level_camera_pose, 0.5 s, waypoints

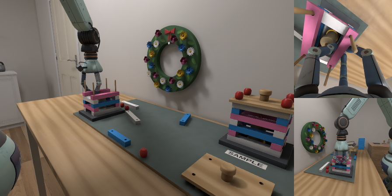R -254 171 769, 3 100 -4, -70 5 71, 23, tips 0 -25 147, 12 11 145, -14 11 145. Base. Camera 283, 0 25 97, 100 -1 0
R437543442503600496430505571023t500500500i500500500m500500500 B500500500

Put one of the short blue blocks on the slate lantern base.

R437543442504600497430505571046t500494500i515505501m489504502
